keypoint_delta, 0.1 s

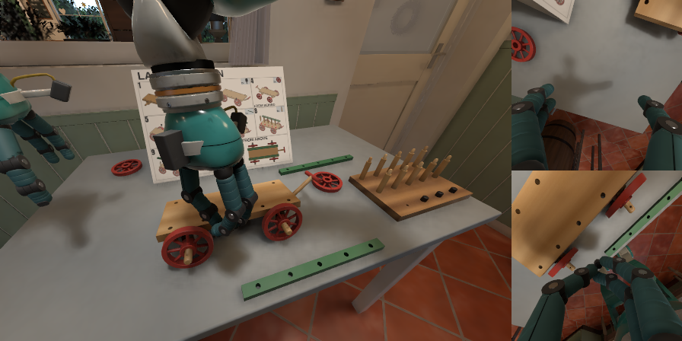R -47 191 148, 9 99 -14, 90 -14 -41, 0, tips 0 -7 145, 12 12 147, -12 1 143. L -343 167 231, 0 100 1, 57 0 -82, 122, tips 0 70 145, 12 -69 147, -12 -69 147. Base. Head -3 36. Camera 1050, 0 58 81, 100 0 0

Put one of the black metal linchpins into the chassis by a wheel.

R456501487501500493504500502t500513494i500483492m500497498 L500500500497500503502500496t500500500i500500500m500500500 B500500500 E500500
